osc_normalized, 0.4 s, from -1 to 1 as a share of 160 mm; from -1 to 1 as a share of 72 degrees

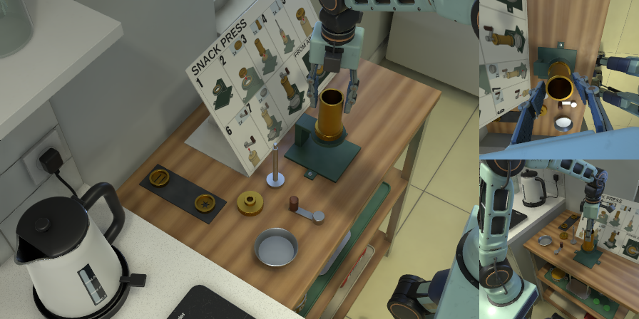R 437 -199 188, 0 1 -100, -98 -20 0, 59. Base. Camera 155 686 1176, 31 -53 -79, -89 -45 -5

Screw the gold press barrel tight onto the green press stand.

[0.000, 0.001, 0.002, -0.002, -0.002, 0.285, 0.72, 0.000, 0.000, 0.000]
